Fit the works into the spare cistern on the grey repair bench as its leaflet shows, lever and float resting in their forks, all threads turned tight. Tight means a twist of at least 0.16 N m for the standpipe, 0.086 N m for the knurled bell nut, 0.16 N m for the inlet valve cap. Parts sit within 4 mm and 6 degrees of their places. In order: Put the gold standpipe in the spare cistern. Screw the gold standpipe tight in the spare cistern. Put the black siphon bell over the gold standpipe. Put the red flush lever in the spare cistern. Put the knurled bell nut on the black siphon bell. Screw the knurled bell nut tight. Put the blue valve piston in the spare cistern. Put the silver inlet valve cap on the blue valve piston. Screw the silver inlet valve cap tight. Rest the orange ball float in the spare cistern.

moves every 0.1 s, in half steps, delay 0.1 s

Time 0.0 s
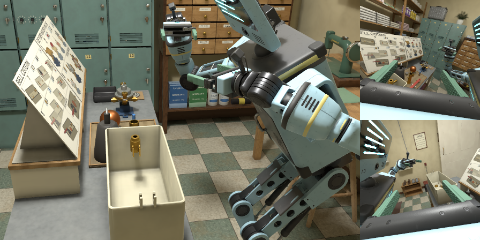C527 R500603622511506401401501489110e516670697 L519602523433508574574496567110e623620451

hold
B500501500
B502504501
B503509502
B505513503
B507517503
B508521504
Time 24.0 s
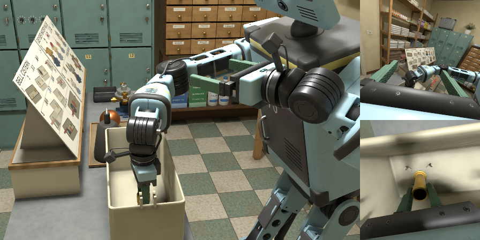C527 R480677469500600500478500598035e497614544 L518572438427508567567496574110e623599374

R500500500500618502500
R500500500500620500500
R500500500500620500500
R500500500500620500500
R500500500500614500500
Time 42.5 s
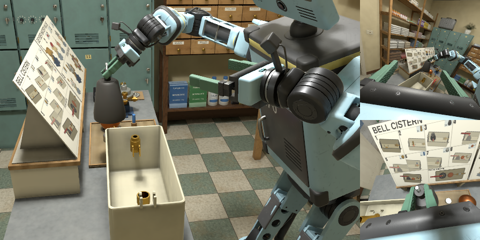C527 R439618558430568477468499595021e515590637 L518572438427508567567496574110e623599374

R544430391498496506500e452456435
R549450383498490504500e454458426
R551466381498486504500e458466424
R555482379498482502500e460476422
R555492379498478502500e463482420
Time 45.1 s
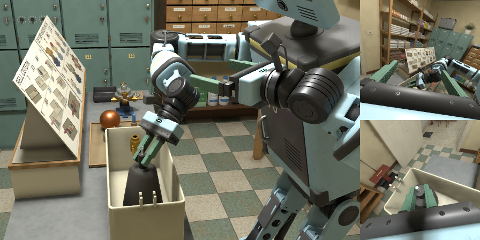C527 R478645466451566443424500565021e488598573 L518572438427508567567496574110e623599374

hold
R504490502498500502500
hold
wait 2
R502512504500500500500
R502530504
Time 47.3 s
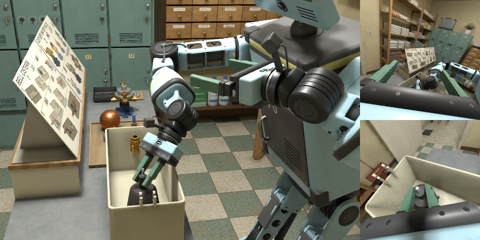C527 R478661466451566443424499565032e489608572 L518571438427508567567496574110e623600374

hold
hold
hold
hold
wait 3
R498500500
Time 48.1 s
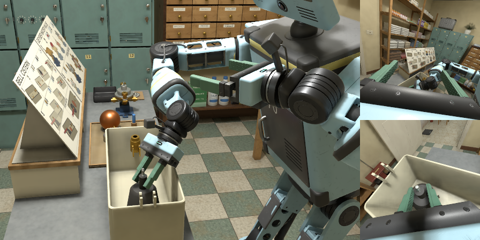C527 R478662467451566443424499565032e489608572 L518572438427508567567496574110e623600374

hold
hold
hold
R506478508
R513454515
R511432517500496500500e497450522
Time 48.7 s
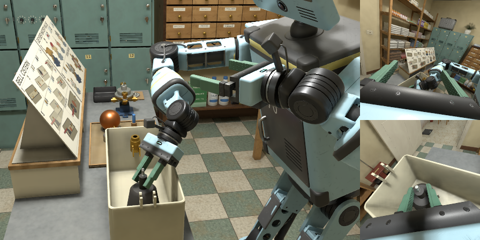C527 R478661467451567443424499565032e489608572 L518572438427508567567496574110e623600374

R505422522500490500500e498440534
R502422538500482500500e501442562
R499440558500474498503e507454590
R497456584500464500500e519460621
R498476602500458500500e532470638
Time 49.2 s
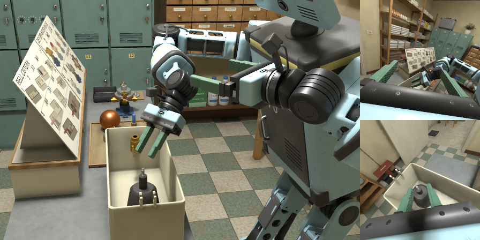C527 R480642476459566438416499555035e489594586 L518572438427508567567496574110e623599374

R498492600500462500500e541470624
R499504588500466498500e544472600
R499508582500468498500e545478588
R496516578500470498503
R496516572498472500500
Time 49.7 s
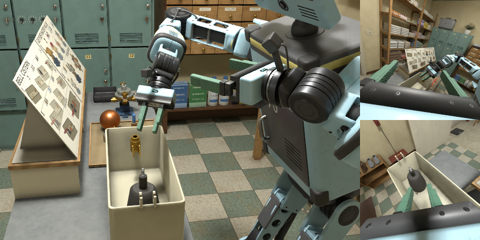C527 R479640502482566427403500524035e499587617 L518572438427508567567496574110e624599374

R498516568498472500500e535548560
R500520574500470500500e539566560
R501524584500466500500e543568554
R497526594500466500503e545552548
R498534604498470500500
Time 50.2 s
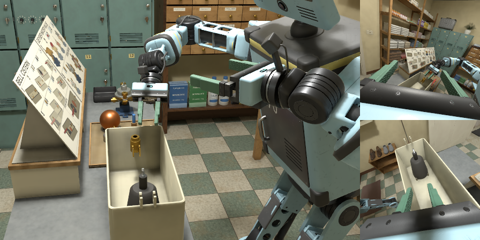C527 R478645523502566425400500497038e510599633 L518571438427508567567496574110e623599374

R494538614498476500500
R491540619498484500500
R491544619500494500504
R489548617500498500500
R489550617
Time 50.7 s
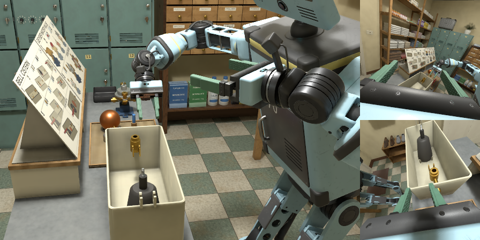C527 R477655554515565425402500480045e524604646 L518572438427508567567496574110e623599374

R488554615500500500500
R488558613
R488566609500500500500
R490572601
R491576585500500500500
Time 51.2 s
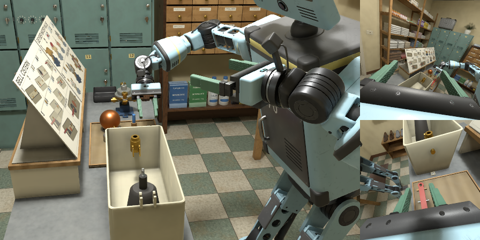C527 R474671585516564425402500480045e532605650 L518572438427508567567496574110e623599374

R494574564e477520485
R496566540
R495548518
R500530506
hold
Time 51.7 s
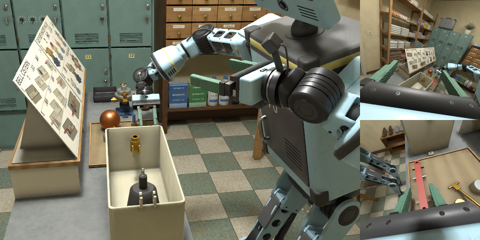C527 R472689600516564425402500479045e528611647 L518572438427508567567496574110e624599374

hold
hold
R500500500
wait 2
R503510488
R507520474500500502500
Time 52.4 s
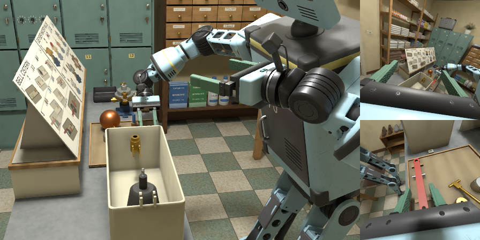C527 R472690600516564425402500479045e528611647 L518572438427508567567496574110e623599374

R506532472
R505540478
R503538486
R501528490
R502516496
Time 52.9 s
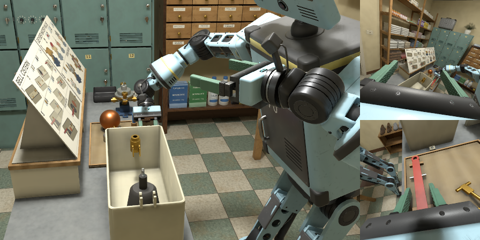C527 R474699594515564425402499479045e525615644 L518572438427508567567496574110e623599374

hold
hold
R500500500500500500465
hold
hold
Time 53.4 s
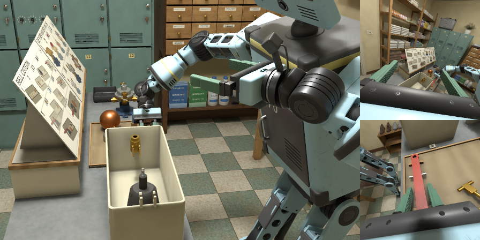C527 R474700594515565425402499479030e525616644 L518572438427508567567496574110e623599374

hold
hold
hold
R500476500
R500450500
R498418500
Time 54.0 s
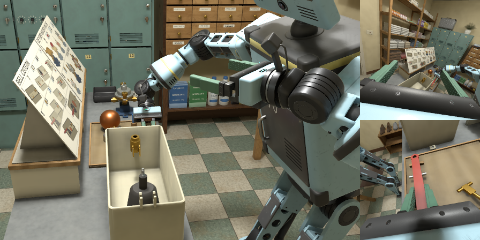C527 R474697594515565425402499479024e526615644 L518572438427508567567496574110e623599374

R502396500
R502378496
R501376486
R502380466
R505390446
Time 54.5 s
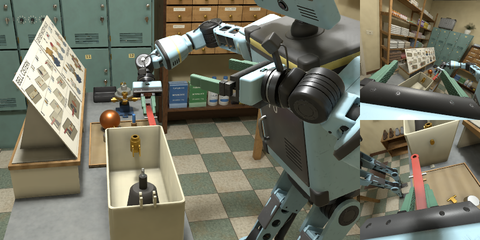C527 R474668592515565426402499480024e535604651 L518571438427508567567496574110e623599374

R508404423
R509418405
R508434391
R507446383e455496477
R507458381
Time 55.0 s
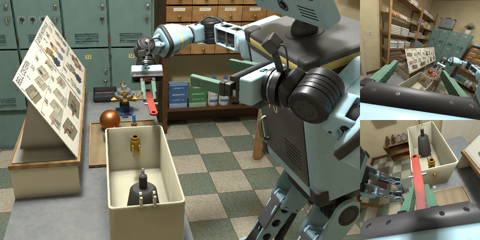C527 R476645568515565425402499480024e533602651 L518572438427508567567496574110e623599374

R507464379
R509474377
R509480375
R509484373
R509488371
